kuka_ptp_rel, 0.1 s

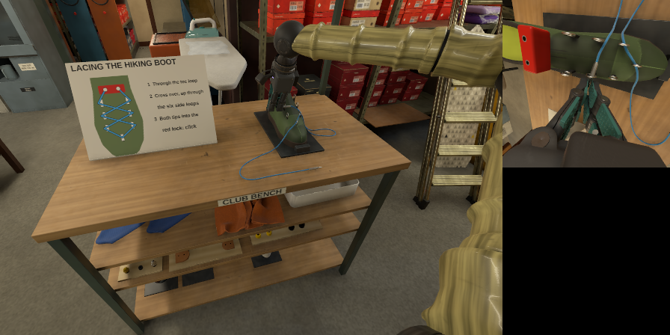R joints 129 56 58 99 -83 -74 143, 810 -380 124, 34 -4 -94, -91 23 -34, 5. Torso joints 412. Camera 130 -31 471, 72 -28 -63, -36 -93 0

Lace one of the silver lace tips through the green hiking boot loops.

GRIP(0.0)
